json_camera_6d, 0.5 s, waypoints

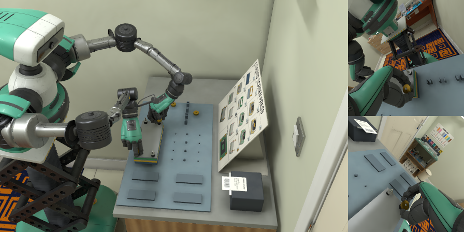R -140 132 1380, 2 75 66, 14 65 -75, 19, tips 12 29 124, 24 62 125, 7 64 125, -10 42 56, -22 41 51. L -64 11 1516, 2 75 66, 95 -22 22, 18, tips 16 -30 125, 24 -62 125, 7 -64 126, -10 -43 56, -22 -41 51. Base. Camera 1080, -2 -75 -66
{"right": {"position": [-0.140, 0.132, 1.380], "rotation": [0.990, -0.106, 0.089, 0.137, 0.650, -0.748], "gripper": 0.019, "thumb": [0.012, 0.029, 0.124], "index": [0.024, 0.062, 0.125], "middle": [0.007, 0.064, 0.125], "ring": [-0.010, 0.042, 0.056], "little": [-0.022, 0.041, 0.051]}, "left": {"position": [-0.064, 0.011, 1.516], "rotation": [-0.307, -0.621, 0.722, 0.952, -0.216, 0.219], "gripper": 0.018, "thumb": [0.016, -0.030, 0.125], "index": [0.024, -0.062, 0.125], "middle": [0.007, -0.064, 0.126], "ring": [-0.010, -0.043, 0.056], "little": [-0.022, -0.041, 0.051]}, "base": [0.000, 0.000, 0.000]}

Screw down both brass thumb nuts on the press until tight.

{"right": {"position": [-0.140, 0.133, 1.380], "rotation": [0.981, 0.120, -0.152, -0.193, 0.652, -0.733], "gripper": 0.003, "thumb": [0.015, 0.040, 0.121], "index": [0.023, 0.059, 0.124], "middle": [0.006, 0.060, 0.124], "ring": [-0.010, 0.043, 0.056], "little": [-0.021, 0.041, 0.051]}, "left": {"position": [-0.063, 0.012, 1.515], "rotation": [0.022, -0.660, 0.751, 1.000, 0.003, -0.027], "gripper": 0.003, "thumb": [0.014, -0.042, 0.121], "index": [0.023, -0.057, 0.124], "middle": [0.006, -0.057, 0.123], "ring": [-0.010, -0.042, 0.056], "little": [-0.021, -0.040, 0.051]}, "base": [0.000, 0.000, 0.000]}
